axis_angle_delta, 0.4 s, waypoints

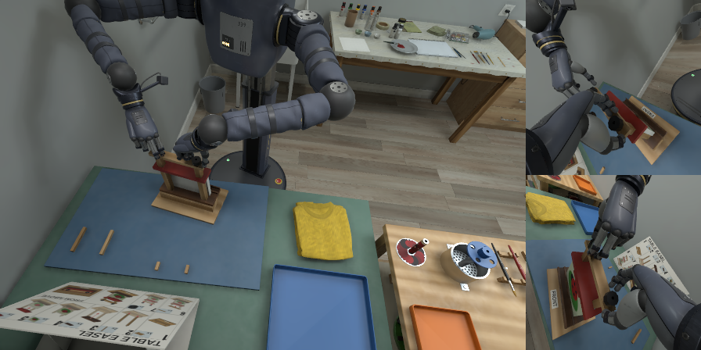R 537 -58 296, -1 -1 -100, 58 82 -1, 43, tips 15 18 124, 24 76 125, 6 76 125, -10 41 64, -22 40 57. L 516 79 294, 0 0 -100, 14 99 0, 44, tips 15 -17 124, 24 -76 125, 7 -76 125, -10 -40 63, -22 -40 58. Base. Camera 920 458 922, -57 -22 -80, -43 90 6

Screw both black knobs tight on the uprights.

right position: 0.1 0.0 0.0; rotation: 0.01 0.00 1.00 31.2; gripper: 4.3; thumb: 0.0 0.0 0.0; index: 0.0 -0.1 0.1; middle: 0.0 0.0 0.0; ring: 0.0 0.0 0.1; little: 0.0 0.0 0.2
left position: 0.0 0.0 0.0; rotation: 0.00 0.00 1.00 31.6; thumb: 0.0 0.1 0.0; index: 0.0 0.0 0.0; middle: 0.0 0.0 0.0; ring: 0.0 0.0 0.3; little: 0.1 0.1 0.2
base: 0.0 0.0 0.0
